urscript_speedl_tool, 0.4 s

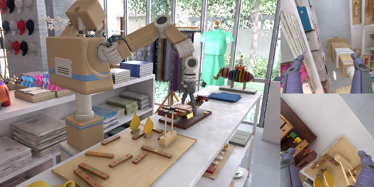R 243 362 1086, 3 100 1, 12 0 -99, 126, tips 0 -91 136, 0 89 137. L -300 243 1795, 0 100 0, 72 0 -69, 126, tips 0 75 146, 0 -74 147. Base. Camera 498, 0 25 97, 100 -1 0

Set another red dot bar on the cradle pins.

speedl(in_tool([-0.059, 0.170, 0.014, -0.03, 0.11, 0.72]), a=5) # right
rq_move(0) # right
set_thumb([0.000, 0.000, 0.000]) # right
set_index([0.000, 0.000, 0.000]) # right
speedl(in_tool([-0.001, 0.001, 0.000, 0.00, 0.00, 0.00]), a=5) # left
rq_move(0) # left
set_thumb([0.000, 0.000, 0.000]) # left
set_index([0.000, 0.000, 0.000]) # left
set_base([0.000, 0.000, 0.000])
